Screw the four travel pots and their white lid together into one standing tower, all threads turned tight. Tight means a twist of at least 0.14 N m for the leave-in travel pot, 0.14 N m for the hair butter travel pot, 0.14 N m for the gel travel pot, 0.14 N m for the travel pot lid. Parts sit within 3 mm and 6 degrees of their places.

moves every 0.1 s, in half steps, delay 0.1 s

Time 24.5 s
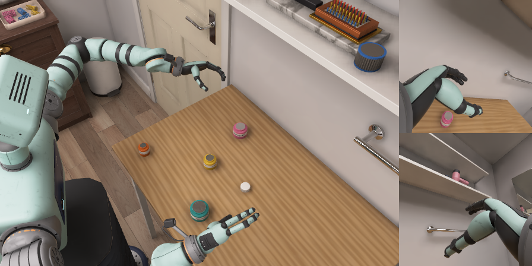C549 R517697351569526568555420475081t513490603i518589604m503590605e442727265 L508697467559539429422505437063t513498604i518423605m503423605e394685506

R471608547483442564500e546388467 L557608480565526528500
R468608546492448568500e554408493 L554608491572530530500
R463606541503454568500e554438512 L548600506575530531500
R460604540509462567500 L540590521575530533500
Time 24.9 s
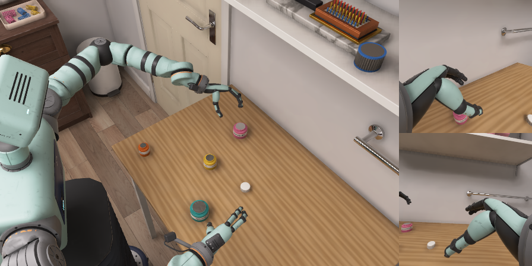C549 R509724363514555582587454516081t513490603i518589604m503590605e450706257 L521723462534578448409514460064t513498604i518422605m503422605e415683499

R461590535512474557500 L532566530568526531500
R465574528515484546500 L525542534557522526500
R471552522512490532500 L517524528540516519500
R481530512506496519500 L509512520525508513500
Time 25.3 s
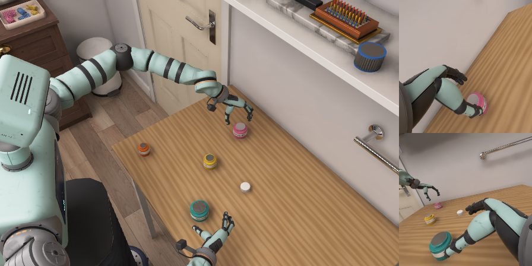C549 R499745371473543586594492533081t513490603i518589604m503590605e458706263 L529741469507599489401505486064t513498604i518422605m503422605e432681487

R489514506503498510500 L502502512513504507500
hold
L498496501502498499500
hold
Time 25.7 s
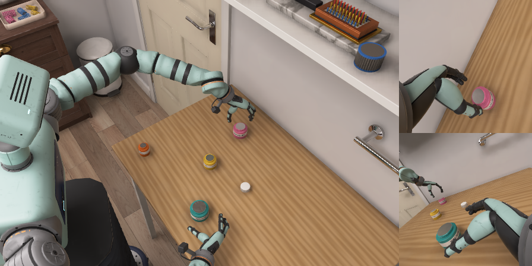C549 R497749373468537587594500535081t513490603i518589604m503590605e459709265 L530743472501600500400500491064t513498604i518422605m503422605e435680483

hold
R498496501
hold
L496496501
R496494501 L494494502
